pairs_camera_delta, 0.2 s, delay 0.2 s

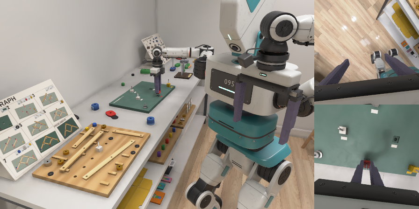R 6 -93 1605, 2 90 43, 41 -40 82, 21. L 271 60 643, 2 90 43, -57 -34 75, 128. Base. Camera 1442, -2 -90 -43

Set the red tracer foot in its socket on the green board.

R: position x=+0 y=+20 z=+10 rotation rx=+0.1 ry=+0.0 rz=+0.1 grip=-21 | L: position x=+0 y=+0 z=+0 | base forward=+0 left=+0 turn_left=+0.0
